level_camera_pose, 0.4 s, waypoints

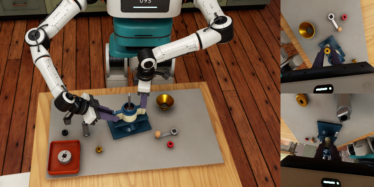R -74 1148 876, 71 66 26, -34 0 94, 22. L 50 1105 919, 0 100 0, -11 0 -99, 26. Base. Camera 1254, 2 75 66, 100 -3 0
R481787469571566526466500594022 L513776480500600500489500401026 B500500500

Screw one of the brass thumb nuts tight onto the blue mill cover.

R481787469571566526466500594000 L513776480500600500418500443000
